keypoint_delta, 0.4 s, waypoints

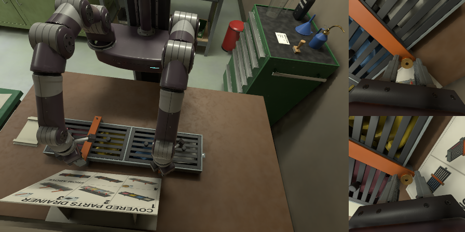R -332 738 234, 0 100 -1, 56 -1 -83, 37. L 9 738 202, 0 100 0, 53 0 -85, 38. Base. Camera 812, 7 85 53, 100 -8 0

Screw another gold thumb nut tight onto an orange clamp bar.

R499500500476501458527501543 L500499500528500543475500459 B500500500
